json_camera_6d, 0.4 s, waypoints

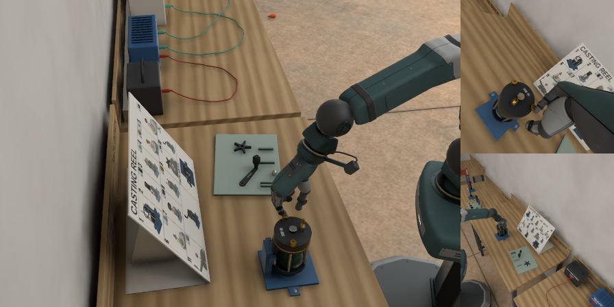R 139 123 1091, 14 71 69, -93 34 -15, 9, tips 15 32 124, 14 68 126, 7 44 74. Base. Camera 969, 0 -75 -66
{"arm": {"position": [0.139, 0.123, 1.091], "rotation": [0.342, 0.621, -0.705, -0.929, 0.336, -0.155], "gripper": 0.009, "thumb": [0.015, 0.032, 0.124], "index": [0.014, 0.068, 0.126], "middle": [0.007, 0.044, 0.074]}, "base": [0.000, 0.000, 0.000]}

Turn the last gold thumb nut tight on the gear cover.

{"arm": {"position": [0.150, 0.131, 1.083], "rotation": [0.362, 0.617, -0.699, -0.921, 0.353, -0.165], "gripper": 0.000, "thumb": [0.015, 0.032, 0.124], "index": [0.017, 0.049, 0.121], "middle": [0.006, 0.043, 0.074]}, "base": [0.000, 0.000, 0.000]}
